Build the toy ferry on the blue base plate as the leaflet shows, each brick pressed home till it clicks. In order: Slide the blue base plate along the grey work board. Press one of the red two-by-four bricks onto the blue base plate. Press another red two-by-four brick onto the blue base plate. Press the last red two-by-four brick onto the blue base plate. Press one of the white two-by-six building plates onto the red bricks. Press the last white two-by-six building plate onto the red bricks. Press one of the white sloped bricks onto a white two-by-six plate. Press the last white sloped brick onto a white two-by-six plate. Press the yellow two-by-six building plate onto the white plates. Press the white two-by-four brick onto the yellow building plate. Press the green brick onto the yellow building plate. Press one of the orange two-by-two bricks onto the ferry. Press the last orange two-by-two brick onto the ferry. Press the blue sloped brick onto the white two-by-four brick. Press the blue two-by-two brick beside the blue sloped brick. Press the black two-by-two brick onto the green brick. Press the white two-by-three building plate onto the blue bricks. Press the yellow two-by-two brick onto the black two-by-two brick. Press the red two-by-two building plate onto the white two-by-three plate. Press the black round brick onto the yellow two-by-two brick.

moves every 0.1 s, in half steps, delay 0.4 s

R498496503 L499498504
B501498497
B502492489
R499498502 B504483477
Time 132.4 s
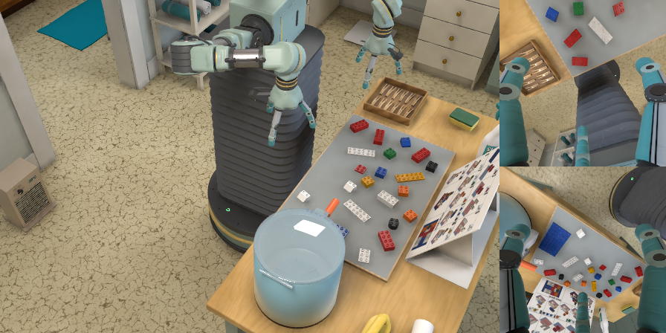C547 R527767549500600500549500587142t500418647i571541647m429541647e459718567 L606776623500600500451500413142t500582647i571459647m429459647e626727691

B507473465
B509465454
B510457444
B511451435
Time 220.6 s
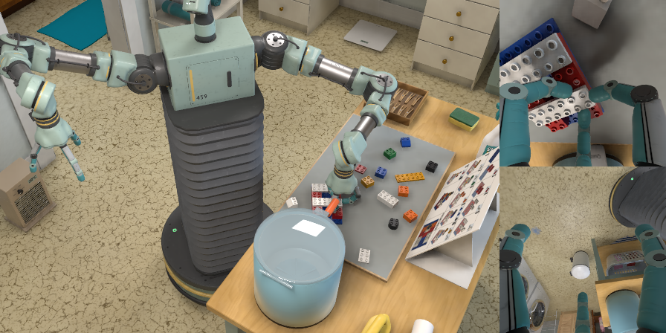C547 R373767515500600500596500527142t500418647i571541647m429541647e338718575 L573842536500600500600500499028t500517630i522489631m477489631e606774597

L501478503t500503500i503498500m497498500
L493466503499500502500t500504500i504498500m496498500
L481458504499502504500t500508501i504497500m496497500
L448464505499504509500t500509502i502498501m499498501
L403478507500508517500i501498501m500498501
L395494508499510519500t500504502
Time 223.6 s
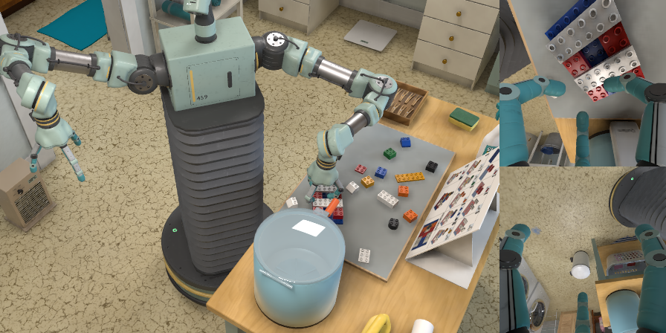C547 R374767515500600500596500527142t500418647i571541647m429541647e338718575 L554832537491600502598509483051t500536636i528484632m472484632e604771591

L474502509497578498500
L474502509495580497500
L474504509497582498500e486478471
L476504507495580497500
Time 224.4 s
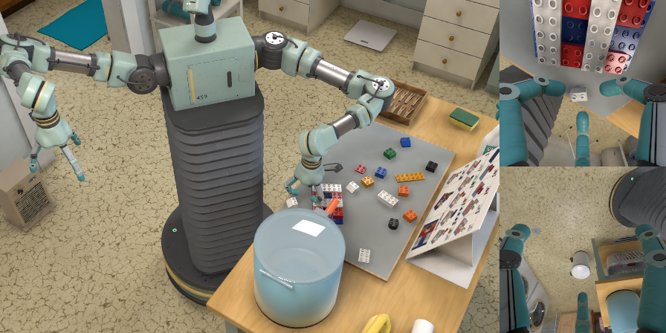C547 R373767515500600500596500527142t500418647i571541647m429541647e338718575 L545833539498600504548504412048t500532632i528484632m472484632e600766582

L480508508496558499500
L483510508497548501500
L485508507499536502500
L491508506499524502500
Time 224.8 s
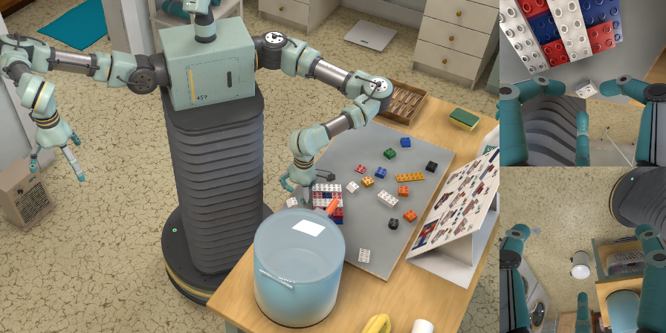C547 R373767515500600500596500527142t500418647i571541647m429541647e338718575 L541835540500600502511502401048t500532632i528484632m472484632e598764580

hold
L501502503
hold
L502498501500500500500
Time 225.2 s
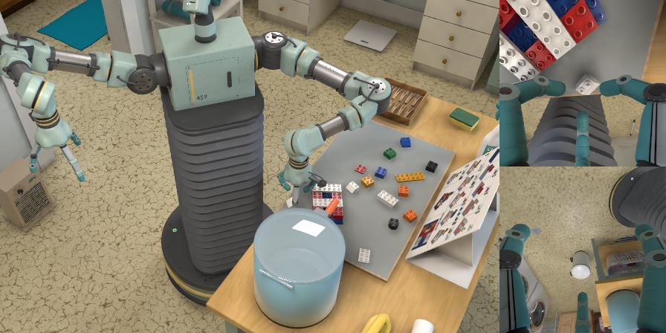C547 R373767515500600500596500527142t500418647i571541647m429541647e338718575 L538836541500600501483501401048t500532632i528484632m472484632e597764577

L501498503
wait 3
L502498504
hold
hold
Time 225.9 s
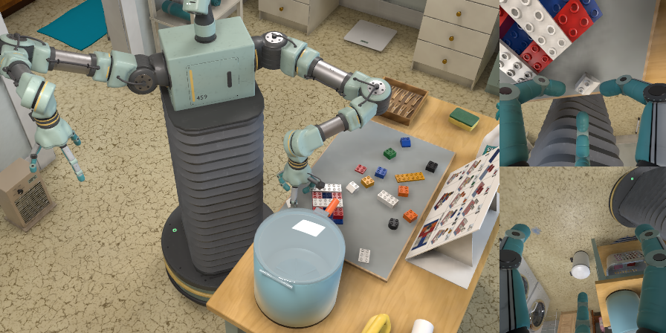C547 R373767515500600500596500527142t500418647i571541647m429541647e338718575 L538837541500600500480500402048t500532632i528484632m472484632e597764577

L502514501500510500500t500499501i498501500m502501500
L502530501500520500500t500497500i495503498m505503498
L500544500500520500500t500499501i498501500m502501500
L501544503t500497499i495503498m504503498
L501536503t500501500i499500500m500500501
L501522503t500498499i496502499m504503499
L502510501t500501500i503499501m498499501
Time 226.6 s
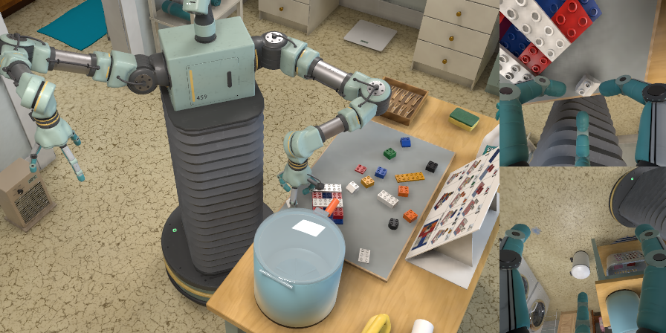C547 R373767515500600500596500527142t500418647i571541647m429541647e338718575 L538840541500600501474501404044t500530633i526485632m475485632e596766577

hold
L501500503m497498501
hold
hold
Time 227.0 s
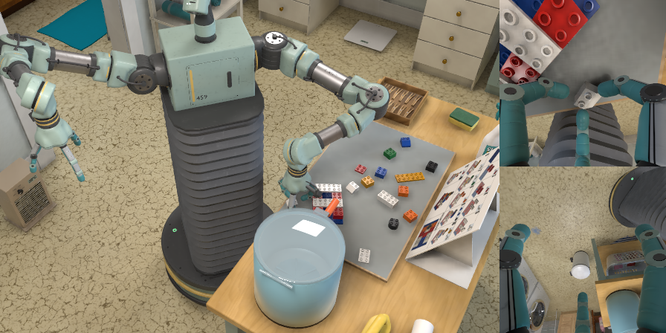C547 R373767515500600500596500527142t500418647i571541647m429541647e338718575 L538846541500600501470501405039t500530632i523487631m477487631e596769576

Li500499501
Lt500497500i496502500m504502500
hold
Lt500496500i496502500
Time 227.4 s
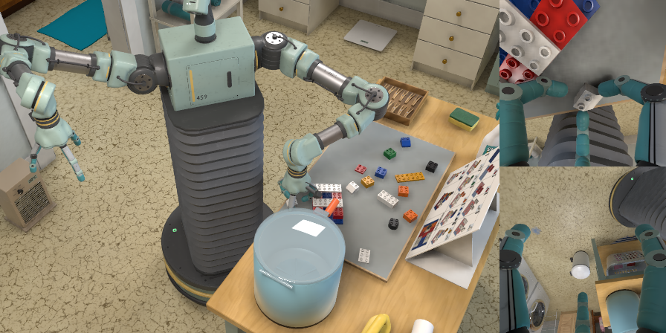C547 R373767515500600500596500527142t500418647i571541647m429541647e338718575 L538846541500600500470500404044t500530632i526485632m474485632e596769576

Lt500495500i496502500m504502500
Li496502500m504502500
Lt500501500i496502500m499500500
Li496502501
Li496502501
Li496503500
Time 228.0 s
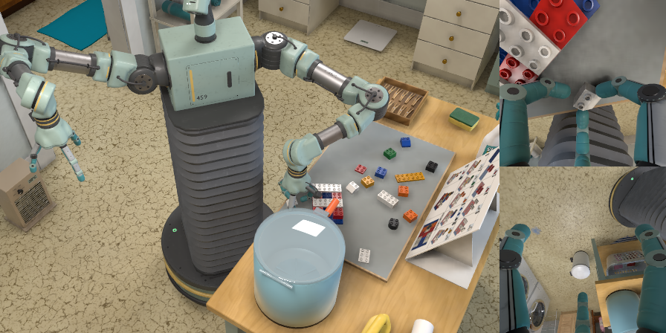C547 R373767515500600500596500527142t500418647i571541647m429541647e338718575 L538846541500600500470500404035t500526633i521488632m478487633e596769576

Li495503500
Li495503500
Li495503500
Li495503500
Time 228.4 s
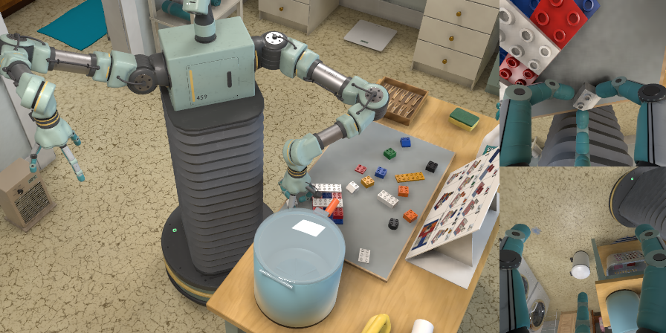C547 R373767515500600500596500527142t500418647i571541647m429541647e338718575 L538846541500600500470500404033t500527633i517490633m477487633e596769577

Li495503499
Li495503499
Li495503499
Li496503500
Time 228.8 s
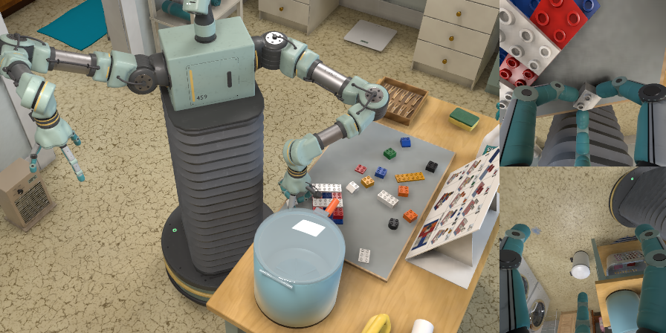C547 R373767515500600500596500527142t500418647i571541647m429541647e338718575 L538846541500600500470500404029t500527633i512493633m477487632e596769576

Lt500496499i499501499m502501499
Lt500494498i497501497m505503498
Li498501497
Li497502497m505503498
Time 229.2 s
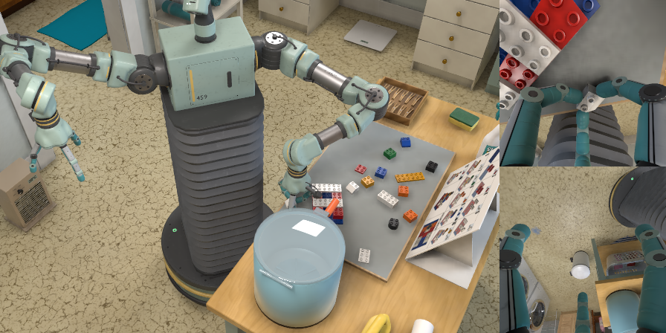C547 R373767515500600500596500527142t500418647i571541647m429541647e338718575 L538846541500600500470500404025t500528633i507496633m477487632e596769576

L503490502500496500500t500495498i496503497m506505497
L503478502500490500500
L509458501499476502500
L516442499499462502500t500494497
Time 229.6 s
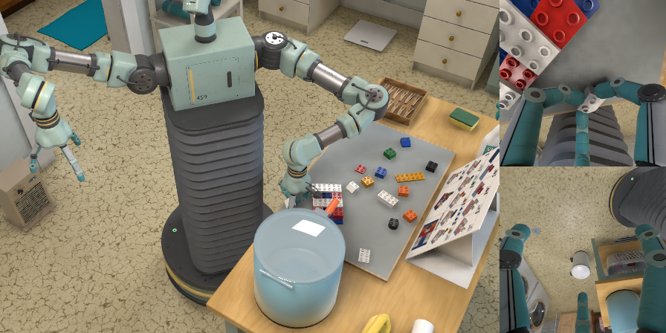C547 R373767515500600500596500527142t500418647i571541647m429541647e338718575 L538846541500600500470500404022t500525632i505497631m478486632e596769576

L529434493499448502500m506505496
L543438491499438502500
L555450487499430502500i496502497m507505496
L566464485499424502500
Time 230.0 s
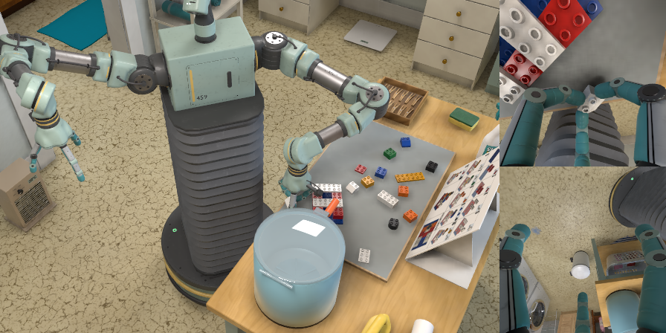C547 R373767515500600500596500527142t500418647i571541647m429541647e338718575 L538844541500600500476500403021t500525633i505497631m478486632e596768577

L572478484499422502500m507506496
L576488481499422502500t500493497
L576498481497424501500i495503496m508507495
L576504481498426499500t500493496
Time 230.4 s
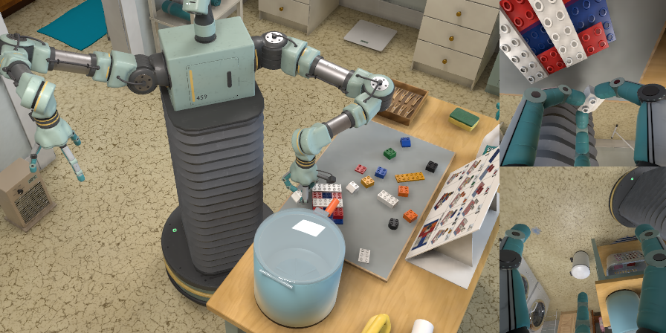C547 R373767515500600500596500527142t500418647i571541647m429541647e338718575 L545833539499600499515499401021t500525632i505497631m478486632e601763584

L572512484498434499500
L569518484498442499500
L558520486498456499500
L543520491498470499500
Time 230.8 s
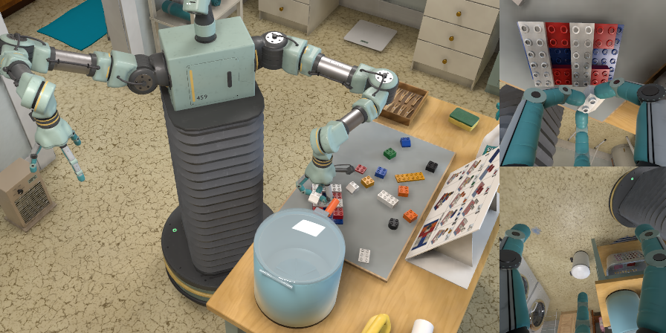C547 R373767515500600500596500527142t500418647i571541647m429541647e338718575 L558831535498600498557499418021t500525633i504497631m479486632e604765591

L525514495498482499500
L513508499
Lt500493496i496502497
hold
